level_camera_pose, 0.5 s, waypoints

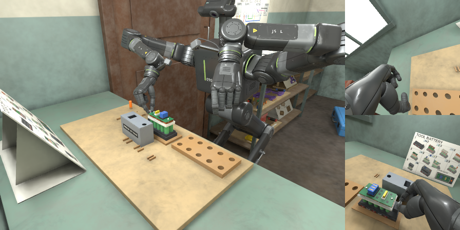R -99 365 812, 22 93 -31, -74 -4 -67, 0, tips 15 36 124, 17 55 125, 6 45 64, -10 42 56, -22 42 51. L 125 258 555, 0 100 0, 29 0 96, 21, tips 16 -22 106, 17 -72 107, 6 -44 74, -10 -40 66, -21 -39 60. Base. Camera 468, 0 43 90, 100 1 0
R475591453522593469426496433000t500500500i500500500m500500500r500500500l500500500 L531565389500600500529500596021t500500500i500500500m500500500r500500500l500500500 B500500500

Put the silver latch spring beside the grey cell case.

R475593453521593470425496434000t501509497i501491497 L531564389500600501529500596021l501500499
